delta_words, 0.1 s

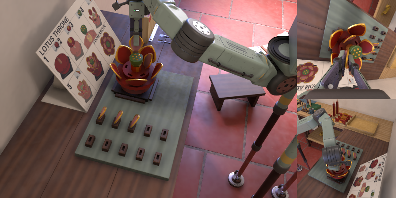R -9 757 921, 2 93 -36, 4 -36 -93, 7. Base. Camera 971, 4 76 64, 100 -5 0

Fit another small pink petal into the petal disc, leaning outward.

R down 31 near 3 tipaway 0 close 7 B500500500
